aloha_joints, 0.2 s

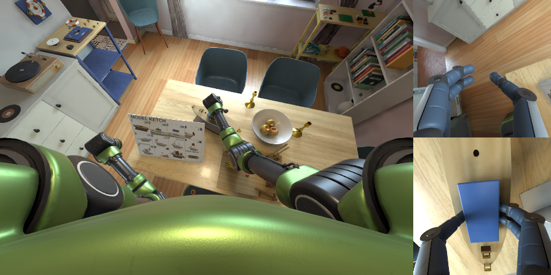R joints -22 24 65 -33 -67 -122, 632 -64 898, -2 -1 -100, -87 50 1, 48, tips 0 -33 145, 12 32 146, -12 32 146. L joints 45 -10 122 6 -89 79, 319 553 1005, -9 69 -72, 63 -52 -58, 27, tips 0 22 146, 12 -21 147, -12 -21 147. Torso joints 749. Base. Head 0 66. Camera 93 1 1732, 41 0 -91, 0 -100 0
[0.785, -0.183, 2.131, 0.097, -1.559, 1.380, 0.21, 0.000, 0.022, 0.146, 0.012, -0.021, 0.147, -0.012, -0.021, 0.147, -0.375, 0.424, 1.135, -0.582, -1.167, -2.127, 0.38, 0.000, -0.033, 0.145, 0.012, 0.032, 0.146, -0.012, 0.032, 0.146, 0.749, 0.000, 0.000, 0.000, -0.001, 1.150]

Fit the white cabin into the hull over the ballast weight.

[0.785, -0.183, 2.131, 0.097, -1.559, 1.380, 0.22, 0.000, 0.023, 0.146, 0.012, -0.022, 0.147, -0.012, -0.022, 0.147, -0.375, 0.424, 1.129, -0.583, -1.161, -2.124, 0.26, 0.000, -0.021, 0.143, 0.012, 0.022, 0.144, -0.012, 0.022, 0.144, 0.749, 0.000, 0.000, 0.000, -0.001, 1.150]
